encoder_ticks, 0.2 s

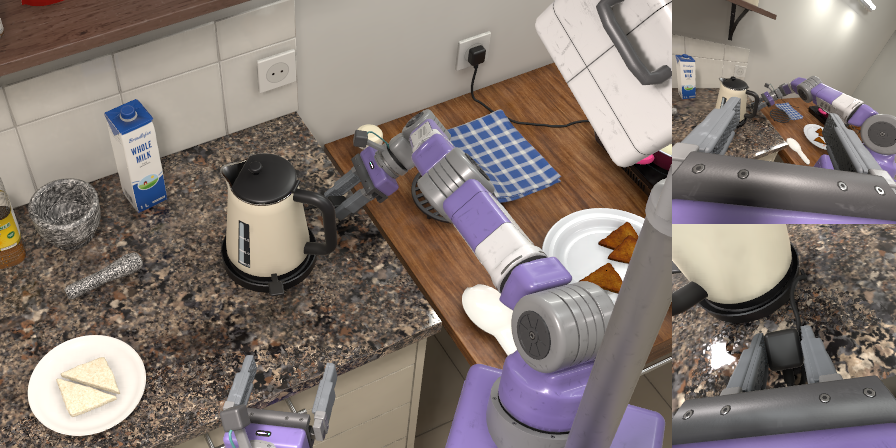R joints 44 77 -49 41 93 82 53, 489 -555 41, 64 46 -62, 58 -81 0, 39. L joints 13 5 -1 129 68 78 52, 347 66 441, 10 -99 -7, -98 -11 14, 94. Torso joints 389. Camera 76 704 1544, 20 -61 -76, -95 -31 0
2545,2926,1485,2515,3106,2981,2653,39,2197,2109,2038,3519,2817,2938,2641,94,389

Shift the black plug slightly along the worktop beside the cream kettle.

2544,2924,1476,2500,3138,2943,2706,0,2197,2112,2038,3519,2817,2938,2638,94,391
